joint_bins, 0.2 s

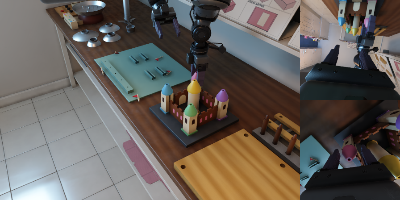R joints 67 -13 -117 58 -60 -9 -15, 395 92 116, -1 0 -100, -2 -100 0, 66. L joints 46 79 -97 112 -13 34 31, 306 210 272, 7 -91 -42, 100 7 1, 64. Torso joints 705. Base. Camera 67 -816 748, 11 78 -61, 98 -17 -4

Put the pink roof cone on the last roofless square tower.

128 128 128 128 128 128 128 179 128 128 128 128 128 128 128 173 128 128 128 128
